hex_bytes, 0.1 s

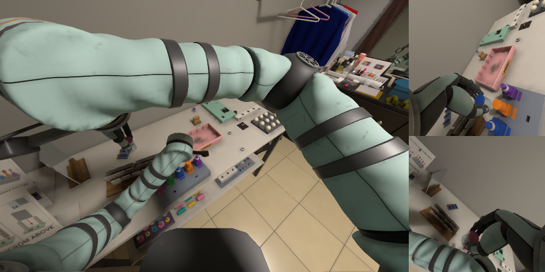R -172 228 196, 0 100 1, -46 0 89, 19, tips 12 22 105, 20 53 105, 5 53 105. L -79 487 338, 0 100 0, 21 0 -98, 18, tips 13 -24 105, 20 -54 106, 5 -55 106. Base. Head 0 45. Camera 672, 0 74 68, 100 0 0

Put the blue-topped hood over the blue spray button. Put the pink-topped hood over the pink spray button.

7FC7FE7FF800800800F46800800800800800800800800800800800800800800800F578008008008008008008008008007B6809866800800
